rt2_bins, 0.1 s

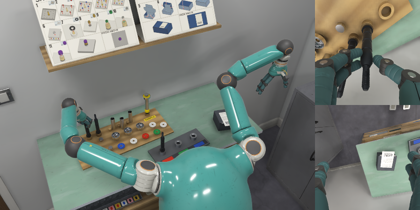R 341 -490 405, 0 0 -100, 0 100 0, 126, tips 0 -75 146, 12 74 147, -12 74 147. L 622 458 138, 31 -21 -93, 55 83 -1, 17, tips 0 17 146, 12 -16 147, -12 -16 147. Base. Camera -671 374 1376, 72 -19 -67, -26 -96 -1

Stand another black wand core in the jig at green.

0 128 128 128 128 128 128 0 128 128 128 128 128 128 128 128 128 128 128 128 128 128 128 255 128 128 128 128 128 128 128 128 128 128 128 128
